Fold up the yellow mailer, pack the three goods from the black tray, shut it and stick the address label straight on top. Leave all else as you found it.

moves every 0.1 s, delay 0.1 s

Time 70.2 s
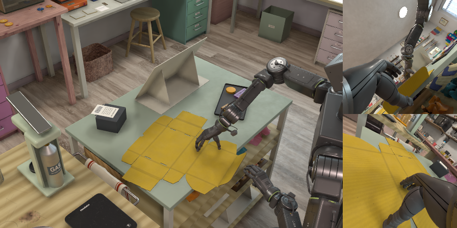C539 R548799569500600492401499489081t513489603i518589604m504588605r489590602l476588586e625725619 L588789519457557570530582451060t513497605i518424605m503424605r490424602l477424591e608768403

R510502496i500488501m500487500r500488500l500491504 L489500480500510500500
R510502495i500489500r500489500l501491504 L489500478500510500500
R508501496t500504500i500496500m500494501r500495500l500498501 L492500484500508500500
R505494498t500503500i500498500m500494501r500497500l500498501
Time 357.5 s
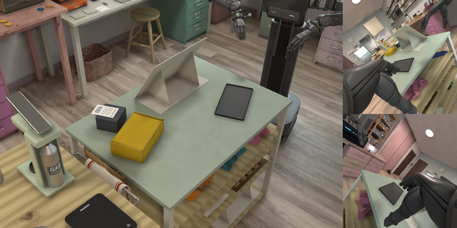C539 R605757759508588453499453412079t513493604i518586605m503585606r490586602l477585587e563726861 L674754727474597496585524546081t513510603i518411604m503410605r490410602l476413586e781711747

B487424528
B487423528
B487423528
B487423528
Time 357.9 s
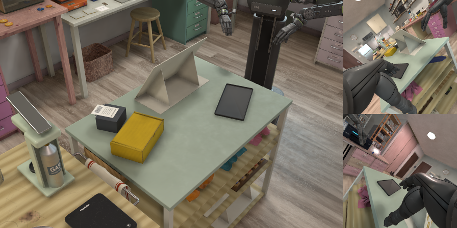C539 R587757771512588454506453412079t513493604i518586605m503585606r490586602l477585587e537726870 L658754746475597494581524553081t513510603i518411604m503410605r490410602l476413586e763711774

B487423528
B487423527
B488424527
B488425527
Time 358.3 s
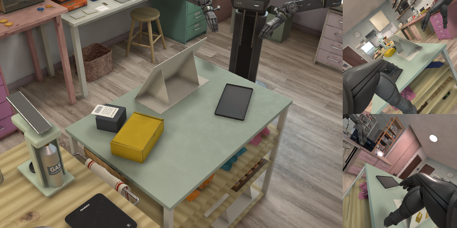C539 R567757783516588455514453413079t513493604i518586605m503585606r490586602l477585587e509726878 L640754763476597492577524560081t513510603i518411604m503410605r490410602l476413586e743711800

B488427527
B488428526
B488430526
B488431525
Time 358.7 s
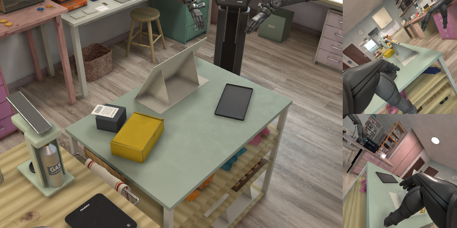C539 R548757792519588457520453414079t513493604i518586605m503585606r490586602l477585587e482726882 L622754778476597490572524565081t513510603i518411604m503410605r490410602l476413586e721711823

B488433524
B489436523
B490439523
B490441521
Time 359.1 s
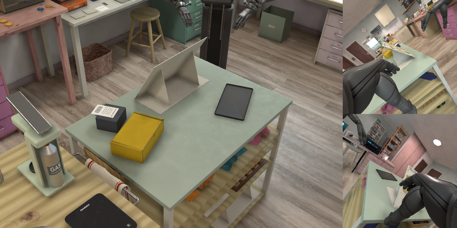C539 R529757800522588458526453416079t513493604i518586605m503585606r490586602l477585587e457726884 L604754791477597488567524570081t513510603i518411604m503410605r490410602l476413586e700711843

B490444520
B491447519
B492450518
B492453517
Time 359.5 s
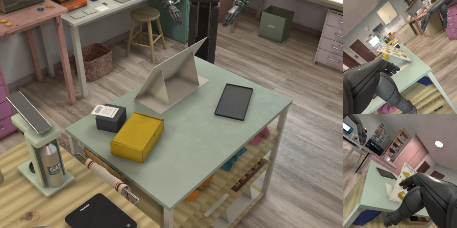C539 R514757804525588460531453417079t513493604i518586605m503585606r490586602l477585587e437726885 L589754800478597487563524574081t513510603i518411604m503410605r490410602l476413586e681711858

B492457516
B493461514
B494465513
B494469511
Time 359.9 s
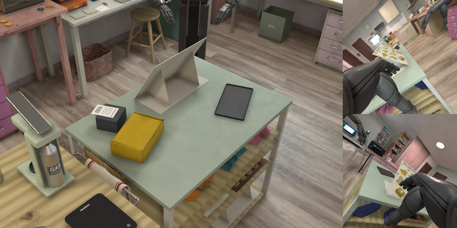C539 R502757808527588461535453419079t513493604i518586605m503585606r490586602l477585587e420726884 L577754806478597486559524577081t513510603i518411604m503410605r490410602l476413586e666711869

B495473510
B496477508
B496481507
B497485506
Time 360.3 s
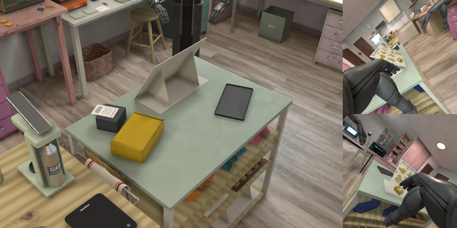C539 R494757809528588462537453420079t513493604i518586605m503585606r490586602l477585587e410726884 L570754810479597486557524579081t513510603i518411604m503410605r490410602l476413586e656711876

B498489504
B499494502
hold
hold
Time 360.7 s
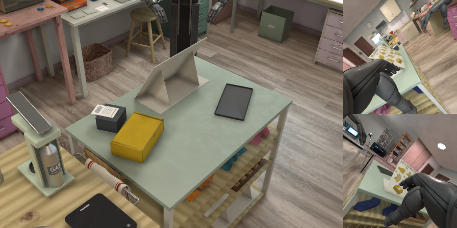C539 R491757810528588462538453420079t513493604i518586605m503585606r490586602l477585587e406726883 L567754811479597485556524579081t513510603i518411604m503410605r490410602l476413586e652711879

hold
hold
B500499500
B501496501
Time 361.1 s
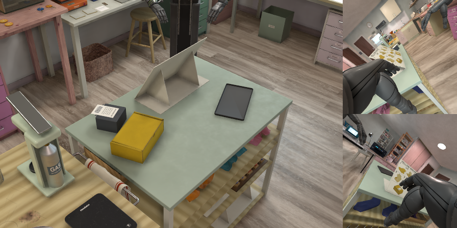C539 R492757810528588462538453420079t513493604i518586605m503585606r490586602l477585587e406726883 L567754811479597485556524579081t513510603i518411604m503410605r490410602l476413586e652711879

B503493503
B504490505
B505486506
B507482508
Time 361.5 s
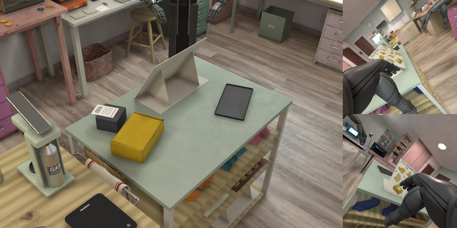C539 R490757808528588462539453420079t513493604i518586605m503585606r490586602l477585587e403726882 L565754811479597485555524580081t513510603i518411604m503410605r490410602l476413586e649711879

B509479509
B510477511
B511473512
B512470513
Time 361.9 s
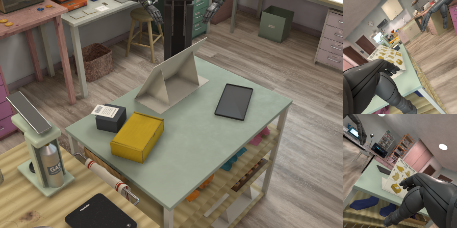C539 R484757804529588463541453422079t513493604i518586605m503585606r490586602l477585587e396726875 L559754808479597485553524581081t513510603i518411604m503410605r490410602l476413586e642711879

B513467514
B514464516
B516460518
B517458519
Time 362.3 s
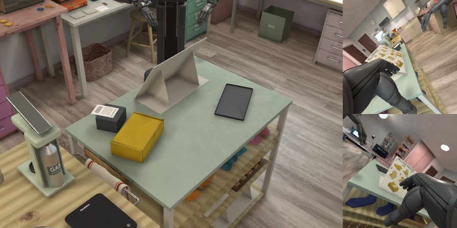C539 R475757797531588464545453424079t513493604i518586605m503585606r490586602l477585587e385726865 L550754805480597484549524583081t513510603i518411604m503410605r490410602l476413586e630711878

B519455520
B520453521
B521450522
B521448523
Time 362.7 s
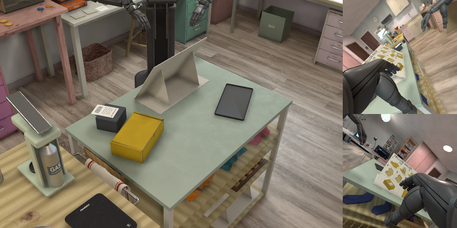C539 R464757786533588466549453426079t513493604i518586605m503585606r490586602l477585587e370726849 L538754799481597483544524586081t513510603i518411604m503410605r490410602l476413586e614711877

B522445524
B524443525
B525441526
B525439527
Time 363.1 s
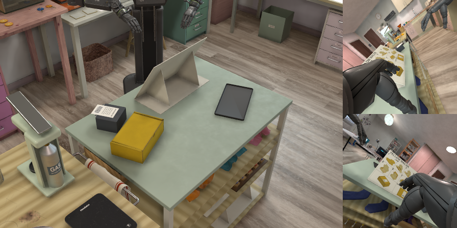C539 R450757773535588469554453430079t513493604i518586605m503585606r490586602l477585587e353726829 L524754791482597481538524589081t513510603i518411604m503410605r490410602l476413586e594711875

B526437528
B527435529
B528434529
B528433530
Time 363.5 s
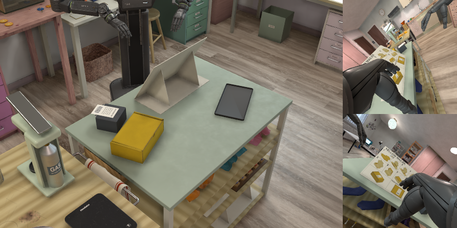C539 R437757757538588472560453435079t513493604i518586605m503585606r490586602l477585587e335726805 L508754780484597480531524592081t513510603i518411604m503410605r490410602l476413586e572711870

B529431531
B530430531
B530429531
B530429531
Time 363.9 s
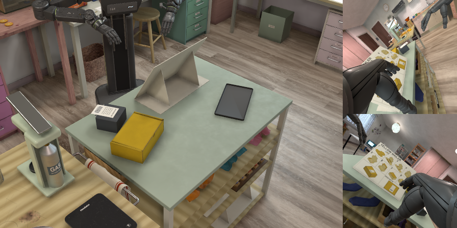C539 R423757737540588475565453440079t513493604i518586605m503585606r490586602l477585587e317726776 L492754767486597478522524594081t513510603i518411604m503410605r490410602l476413586e548711862

B530428532
B531428532
B531427533
B531427533
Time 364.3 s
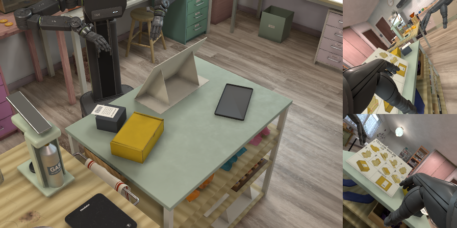C539 R411757716542588479571453447079t513493604i518586605m503585606r490586602l477585587e302726745 L477754752488597477513524596081t513510603i518411604m503410605r490410602l476413586e523711852

B531427533
B531428532
B530428532
B530428532
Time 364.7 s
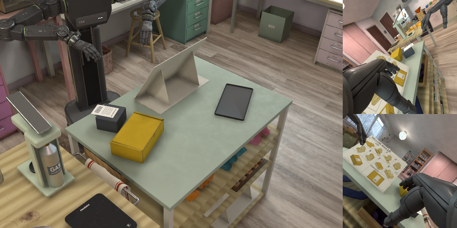C539 R401757693544588483575453454079t513493604i518586605m503585606r490586602l477585587e290726712 L463754736490597476504524597081t513510603i518411604m503410605r490410602l476413586e500711840

B530429531
B530430531
B529431531
B529432531
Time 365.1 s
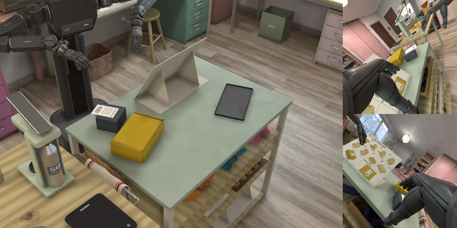C539 R393757670546588488579453461079t513493604i518586605m503585606r490586602l477585587e280726679 L451754718493597475495524597081t513510603i518411604m503410605r490410602l476413586e478711825

B528433529
B527434529
B526436528
B526438528
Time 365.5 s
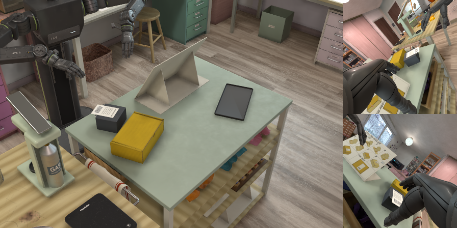C539 R387757648547588492583453468079t513493604i518586605m503585606r490586602l477585587e275726646 L441754701495597475487524596081t513510603i518411604m503410605r490410602l476413586e458711810

B525440527
B525442526
B524444525
B522446524
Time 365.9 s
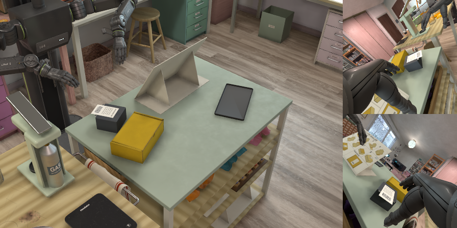C539 R384757628547588495585453475079t513493604i518586605m503585606r490586602l477585587e272726617 L434754685497597475479524595081t513510603i518411604m503410605r490410602l476413586e442711795

B521448523
B520451521
B519454520
B518457519
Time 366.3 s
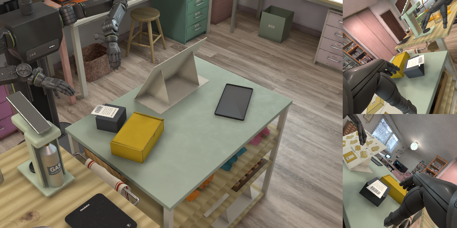C539 R383757611547588498586453480079t513493604i518586605m503585606r490586602l477585587e271726592 L428754671498597474473524593081t513510603i518411604m503410605r490410602l476413586e429711781

B517459518
B515462517
B514465516
B513468514
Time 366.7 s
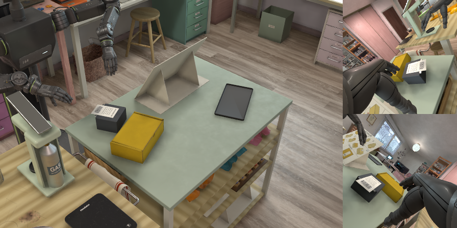C539 R383757597547588501587453485079t513493604i518586605m503585606r490586602l477585587e272726572 L425754660500597474468524592081t513510603i518411604m503410605r490410602l476413586e420711769

B512471513
B510474511
B509478510
B507481508
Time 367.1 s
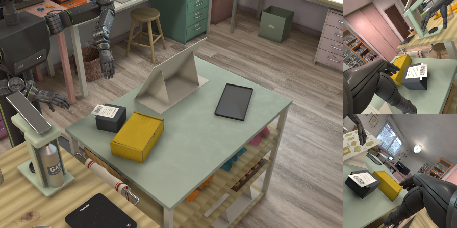C539 R383757588547588503588453488079t513493604i518586605m503585606r490586602l477585587e274726558 L423754652501597474465524590081t513510603i518411604m503410605r490410602l476413586e413711760

B506484507
B505488505
B504491504
B502495503
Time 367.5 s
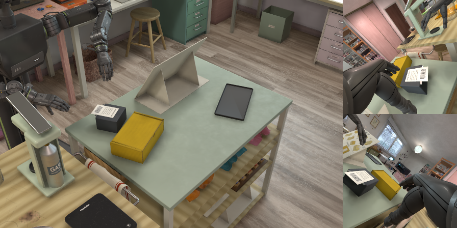C539 R383757583547588503588453490079t513493604i518586605m503585606r490586602l477585587e274726550 L421754647501597474463524590081t513510603i518411604m503410605r490410602l476413586e410711755

hold
hold
hold
hold
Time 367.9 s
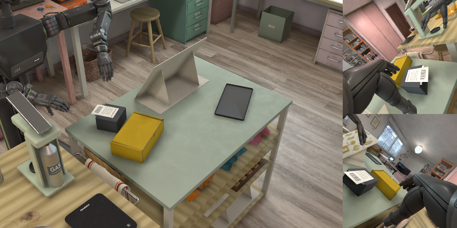C539 R383757583547588504588453490079t513493604i518586605m503585606r490586602l477585587e275726548 L421754647501597474463524590081t513510603i518411604m503410605r490410602l476413586e409711754

hold
hold
hold
hold
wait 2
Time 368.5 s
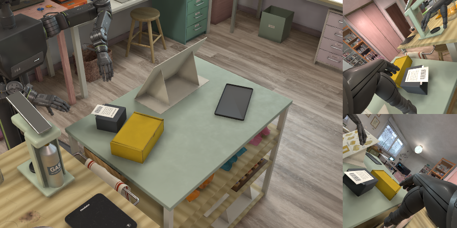C539 R383757583547588504588453490079t513493604i518586605m503585606r490586602l477585587e275726548 L422754647501597474463524590081t513510603i518411604m503410605r490410602l476413586e409711754

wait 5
R510508505498500496500t500501501r500499500l500502499 L511502492505500502500t500497501i500501500m500502500r500501500l500501501
R521518511497500492500t500508500i500495500m500494500r500493500l500497501 L524506482509500505500t500492501i500505501m500505500r500505500l500504502
R532529521495500487500t500513500i500489500m500489500r500488500l500493503 L540509471513500506500i500505501m500506500r500505500
R538537530494501482500t500511500i500489500m500489500r500488500 L551512462515501507500i500503500m500506500r500505500
R536539543493502478500t500509499i500490499m500489499r500488500l500494503 L557511458514502506500i500499499m500505500r500505500e526487430
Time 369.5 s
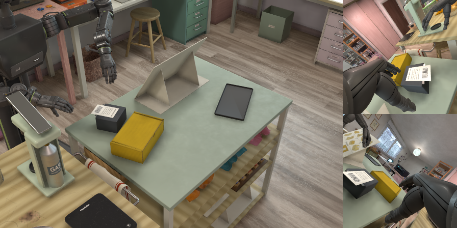C539 R388761585552585501585448491067t513500605i518580606m503580606r490580602l477582588e280731548 L427756643497598482462516591075t513504604i518418606m503415605r490414602l477416588e413708747

R529539555493504475500t500510500i500490500m500488500r500488500l500492502 L559510455513503506500e523494424
R518535565494507474500t500512500i500489500m500488500r500488500l500487502 L560508455511504505500i500497498l500497498e518502422
R509531571495509474500t500501500i500498500m500498500r500496500l500490501 L560506456510504504500i500497498e513510419
R503528570496512475500t501509498i500495499m500499499r500497500l500492500 L554505460508505503500i500496498l500497498e508516421
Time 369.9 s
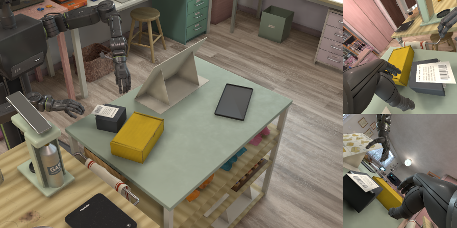C539 R400773599570571493570429494041t513513605i518567606m503566606r490565602l477572592e294753555 L445760630490599497464499593070t513502604i518421607m503419605r490419602l477417588e421705725

R501526565497513478500t500500499i500497500m500497500r500498500l500500499 L546504466506504502500i500498498l500504502e502515428
R500521552498512483500t500503500i500495500r500497500l500496500 L531502477504503501500l500504502e499513447
R500515538499509488500t499502501i500496500m500495500 L517501487
R500509522500506493500t500508499i500496499m500499499 Li500500499l500502501
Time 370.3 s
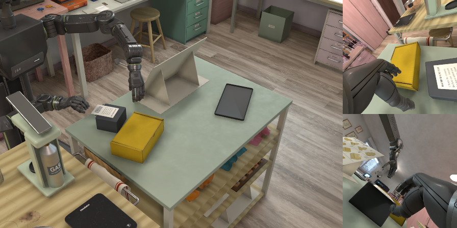C539 R402781618583552480551415489033t513516604i518562605m503562605r490561602l477566592e302775573 L461761619486599506469490594070t513502604i518420606m503419605r490419602l477417588e422710703

R500504511t502521495i500490498m500495498
Rt500502500i500499500m500499500 Ll500502501
Rt501507499i500496500m500496500
Rt499489502i500505501m500501501
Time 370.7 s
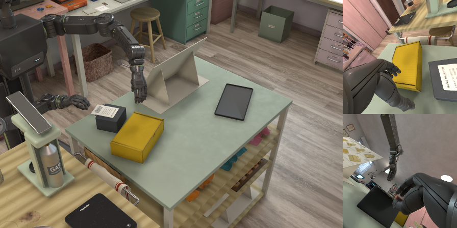C539 R402783624585547476545412487014t514530602i518555604m503558604r490560602l477562592e304780580 L463761618486599507469489595070t513502604i518420605m503419605r490419602l477419589e422711699

hold
hold
Rt500496501
hold
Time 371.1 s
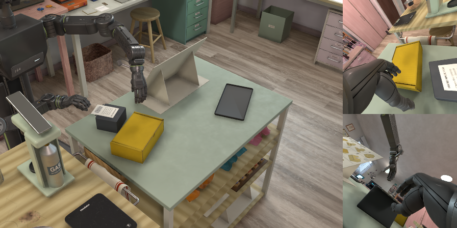C539 R402783624585547476545412487026t513520604i518559605m503559605r490560602l477562592e304780580 L463762618487599507469489594070t513502604i518420605m503419605r490419602l477420589e422711699

R499500499
R499500498
hold
hold
hold
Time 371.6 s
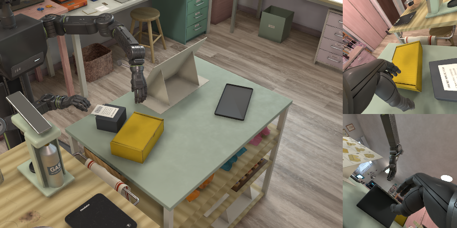C539 R402784623585547476545412487028t513519605i518559605m503559605r490560602l477562592e304780580 L463761618487599507469489594070t513502604i518420605m503419605r490419602l477420589e422711699

hold
R507499499
R514499497
R521499495
R523499495
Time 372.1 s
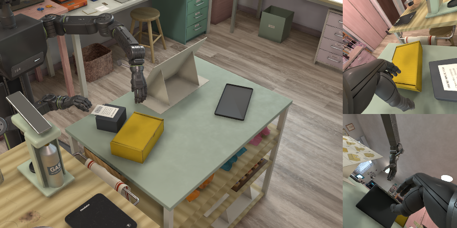C539 R405784622585547476545412487028t513519605i518559605m503559605r490560602l477562592e305780580 L463761618487599507469489594070t513502604i518420605m503419605r490419602l477420589e422711699

R524499494e518494501
R522499494
R516499496
hold
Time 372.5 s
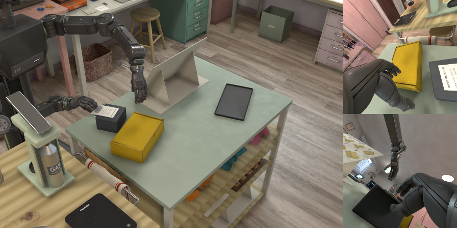C539 R412784620585547476545412487028t513519605i518559605m503559605r490560602l477562592e310778580 L463762618487599507469489594070t513502604i518420605m503419605r490419602l477420589e422711699

hold
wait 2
Rt500503500i500498500m500498500r500497500l500498500
Rt500505500i500496500m500495500r500495500l500495500
Rt500505500r500495500
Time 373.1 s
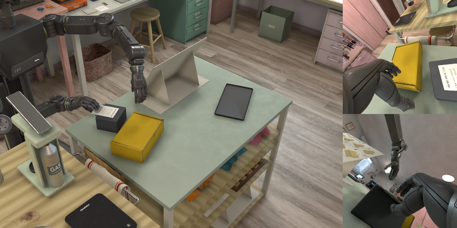C539 R414784620585547476545412487027t513519605i518559605m503559605r490560602l476562592e312778581 L463761618487599507469489594070t513502604i518420605m503419605r490419602l477420589e422711699

Rt500505500i500496500m500495500r500495500l500495500
Rt500504500i500496500m500495500r500495500l500494500
Rt500504500i500496500m500495500r500495500l501494500
Rt500504500i500496500m500495500r500495500l501494500
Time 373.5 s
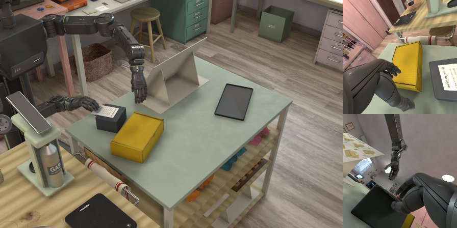C539 R414784620585547476545412487016t513525605i518554605m503553605r490554602l476556592e312778581 L463761618487599507469489594070t513502604i518420605m503419605r490419602l477420589e422711699

Rt500504500i500496500m500495500r500495500l500494500
Rt500505500i500496500m500495500r500495500l500494500
Rt499505500i500496500m500495500r500495500l500494500
Rt499505500i500496500m500495500r500495500
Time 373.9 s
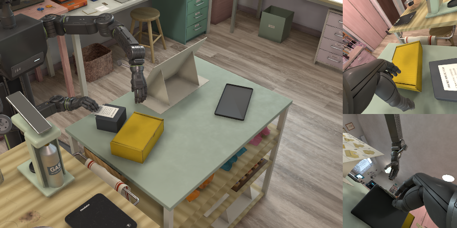C539 R414784620585547476545412487006t513530605i518550605m503547605r490548602l477548592e312778581 L463762618487599507469489594070t513502604i518420605m503419605r490419602l477420589e422711699

Rt500502500i500495500m501500500r500496500
Rt500500499i500495500m500500499
Rt500504499i500498500m500497499r500499499l500498500
Rt500509498i500499499m500496499r500498499l500497500
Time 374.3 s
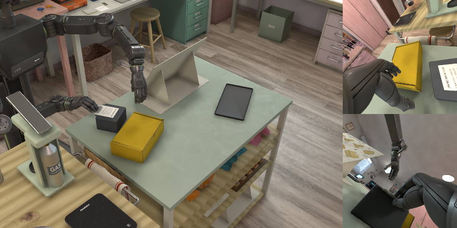C539 R414784620585547476545412487002t513531605i518545606m503546606r489543603l477544592e312778581 L463761618487599507469489594070t513502604i518420605m503419605r490419602l477420589e422711699

Rt501514496i500497498m500495499
Rt501515495i499495498m501495498
Rt501512495i499494497m501494497r501497499
Rt501511496m501493497
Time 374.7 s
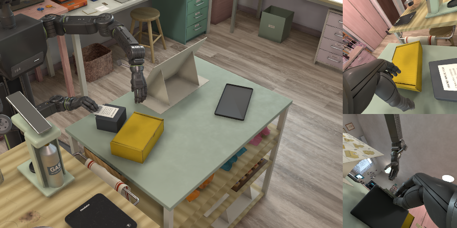C539 R414783620585547476545411487000t513534604i518545605m503546606r489544603l477541592e312778581 L463761618487599507469489594070t513502604i518420605m503419605r490419602l477420589e422711699

Rr501496498
Ri500495498
hold
hold
R500501500500500501500
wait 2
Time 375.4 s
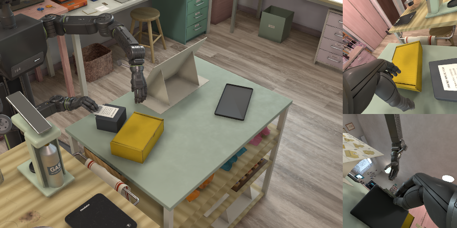C539 R414783620585547475545412487000t513534604i517545605m504545606r490543602l477541592e312778581 L463761618487599507469489594070t513502604i518420605m503419605r490419602l477420589e422711699

R500500500
R500495500
R499489500
R499484500
R499480500
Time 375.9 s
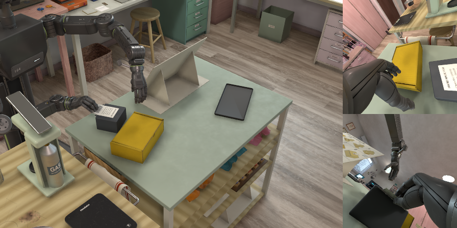C539 R414782620585547475545412487000t513534604i517544605m504544606r490543602l477541592e312778580 L463762618487599507469489594070t513502604i518420605m503419605r490419602l477420589e422711699

R497476500
R496471501r500501500
R494464501e506490492
R493458502e508488491
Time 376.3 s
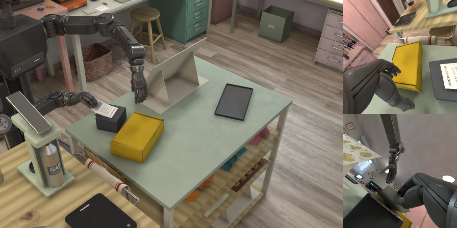C539 R414776620585547475546412487000t513536604i517545605m504544606r490540601l477541592e313776579 L463761618487599507469489594070t513502604i518420605m503419605r490419602l477420589e422710699

R492454502e508490493
R492454502e505498500
R493463502e503501502
R495475501
